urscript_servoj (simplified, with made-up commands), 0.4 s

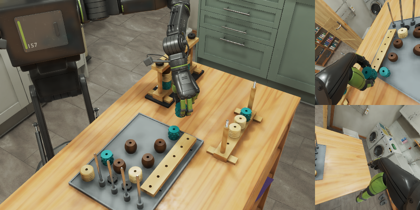R joints 91 33 -55 87 -121 100 -138, 579 -179 341, 0 0 -100, 100 0 0, 96, tips 15 -12 123, 21 106 124, 4 106 125, -13 107 122, -28 104 102. L joints 111 80 -118 109 68 -51 39, 483 395 132, 0 0 -100, -100 -2 0, 34, tips 15 -20 124, 24 -69 126, 6 -69 125, -10 -42 56, -22 -42 51. Torso joints 453. Base. Camera 1302 27 938, -71 24 -66, 34 94 -2
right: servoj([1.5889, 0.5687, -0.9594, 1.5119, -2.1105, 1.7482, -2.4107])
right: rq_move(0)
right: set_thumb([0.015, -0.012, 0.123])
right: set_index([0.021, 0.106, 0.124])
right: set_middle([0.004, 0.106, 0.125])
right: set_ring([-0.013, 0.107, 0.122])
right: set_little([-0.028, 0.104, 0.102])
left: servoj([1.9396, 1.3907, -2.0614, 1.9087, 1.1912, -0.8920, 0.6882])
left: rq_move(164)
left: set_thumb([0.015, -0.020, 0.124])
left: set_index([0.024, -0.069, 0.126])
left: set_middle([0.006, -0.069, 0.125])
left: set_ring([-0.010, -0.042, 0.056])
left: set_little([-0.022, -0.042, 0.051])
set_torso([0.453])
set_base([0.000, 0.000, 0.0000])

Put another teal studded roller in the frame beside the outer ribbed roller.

right: servoj([1.5866, 0.5702, -0.9597, 1.5136, -2.1109, 1.7468, -2.4106])
left: servoj([1.8918, 1.2997, -2.0874, 1.5755, 1.2824, -0.8069, 0.6321])
left: rq_move(203)
left: set_thumb([0.017, -0.035, 0.121])
left: set_index([0.023, -0.061, 0.124])
left: set_middle([0.006, -0.062, 0.123])
left: set_ring([-0.010, -0.041, 0.057])
left: set_little([-0.021, -0.042, 0.051])
set_torso([0.454])
set_base([0.000, 0.000, 0.0001])
